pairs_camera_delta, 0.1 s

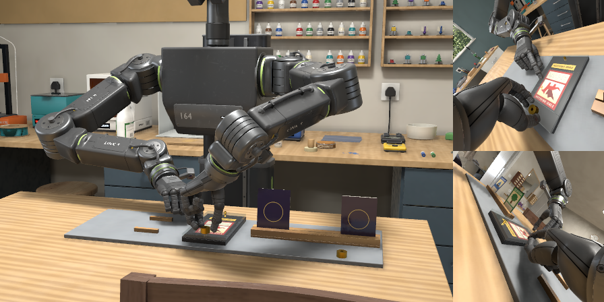R -82 153 1160, 19 95 -25, 38 -31 -87, 0, tips 28 65 79, 24 93 102, 4 34 54, -8 32 50, -19 31 46. L -39 137 1039, 1 99 17, 77 10 -63, 23, tips 14 -22 104, 20 -57 105, 4 -57 105, -8 -34 50, -18 -33 45. Base. Camera 354, 0 -99 -17

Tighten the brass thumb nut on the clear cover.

R: position x=+0 y=+5 z=+1 rotation rx=+1.0 ry=-0.1 rz=+0.8 thumb thumb_x=+0 thumb_y=+1 thumb_z=+0 index index_x=-2 index_y=-14 index_z=+3 middle middle_x=+0 middle_y=+0 middle_z=+0 ring ring_x=+0 ring_y=+0 ring_z=+1 little little_x=+0 little_y=+0 little_z=+0 | L: position x=+1 y=-5 z=-1 rotation rx=-0.3 ry=-32.1 rz=-5.0 grip=+3 thumb thumb_x=-2 thumb_y=+2 thumb_z=+1 index index_x=+0 index_y=-1 index_z=+0 middle middle_x=+1 middle_y=-1 middle_z=-1 ring ring_x=+0 ring_y=+0 ring_z=+3 little little_x=+0 little_y=+0 little_z=+2 | base forward=+0 left=+0 turn_left=+0.0
